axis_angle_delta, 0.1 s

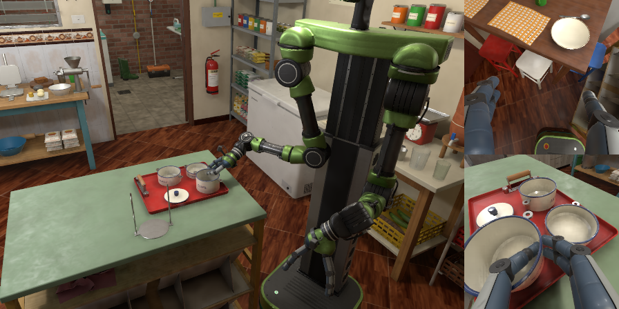R 288 -499 942, 52 -61 -60, -76 -65 0, 0, tips 0 -8 145, 12 6 146, -12 8 147. L 587 207 1001, 56 5 -82, 0 -100 -6, 126, tips 0 75 145, 12 -74 147, -12 -74 147. Base. Camera 1281 497 1814, -66 -57 -48, -66 75 2

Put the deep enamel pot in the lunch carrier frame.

right position: 0.0 0.0 0.0; rotation: -0.60 -0.80 -0.02 0.1; thumb: 0.0 3.1 -2.2; index: 0.0 -2.5 -1.5; middle: 0.0 -2.7 -1.6
left position: 0.0 0.0 0.0; rotation: 0.75 -0.66 0.00 0.1
base: 0.0 0.0 0.0
